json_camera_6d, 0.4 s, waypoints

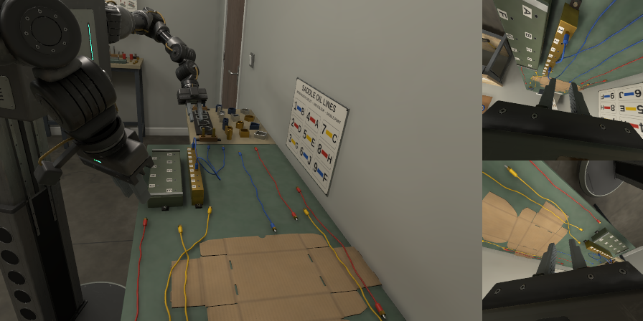R -184 56 544, 12 67 73, -87 -28 40, 26. L -174 -164 1211, 21 94 -26, 92 -10 38, 27. Base. Camera 1496, 9 -89 -44
{"right": {"position": [-0.184, 0.056, 0.544], "rotation": [-0.472, 0.684, -0.556, -0.874, -0.280, 0.397], "gripper": 0.026}, "left": {"position": [-0.174, -0.164, 1.211], "rotation": [-0.332, 0.321, 0.887, 0.920, -0.100, 0.380], "gripper": 0.027}, "base": [0.000, 0.000, 0.000]}

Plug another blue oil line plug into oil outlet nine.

{"right": {"position": [-0.186, 0.057, 0.542], "rotation": [-0.470, 0.687, -0.554, -0.875, -0.280, 0.395], "gripper": 0.026}, "left": {"position": [-0.173, -0.164, 1.208], "rotation": [-0.332, 0.321, 0.887, 0.921, -0.093, 0.378], "gripper": 0.027}, "base": [0.000, 0.000, -0.162]}
